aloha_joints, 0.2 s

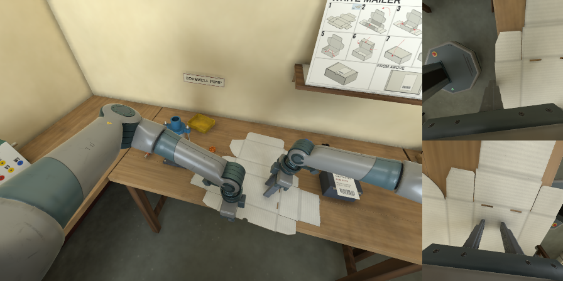R joints 66 39 -94 96 73 -62 -20, 587 -165 17, 4 21 -98, -98 18 0, 45. L joints 76 14 -113 108 68 -65 2, 442 -22 14, -2 -8 -100, 99 -15 -1, 0. Torso joints 782. Base. Camera 132 12 730, 70 10 -71, 15 -99 0
[1.321, 0.238, -1.979, 1.879, 1.183, -1.133, 0.042, 0.00, 1.158, 0.682, -1.634, 1.682, 1.280, -1.090, -0.357, 0.35, 0.782, 0.000, 0.000, 0.000]

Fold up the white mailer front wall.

[1.326, 0.314, -1.952, 1.898, 1.208, -1.026, -0.106, 0.00, 1.141, 0.676, -1.642, 1.662, 1.274, -1.075, -0.372, 0.36, 0.781, 0.000, 0.000, 0.000]
